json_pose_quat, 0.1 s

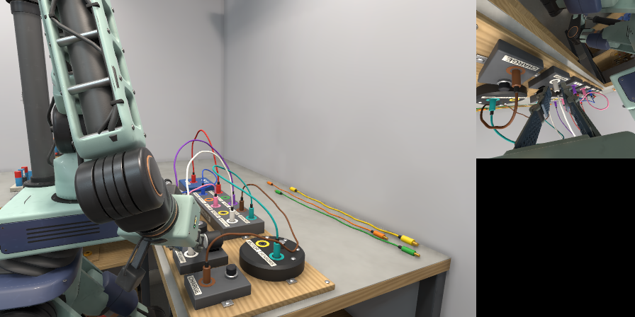R 200 -198 58, 39 68 -62, -87 49 0, 26. Base. Camera 86 -690 309, 40 90 -17, 92 -40 1
{"arm": {"position": [0.200, -0.198, 0.058], "rotation": [0.377, -0.453, 0.777, 0.218], "gripper": 0.026}, "base": [0.000, 0.000, 0.000]}

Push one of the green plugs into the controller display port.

{"arm": {"position": [0.182, -0.236, 0.091], "rotation": [0.377, -0.453, 0.778, 0.219]}}
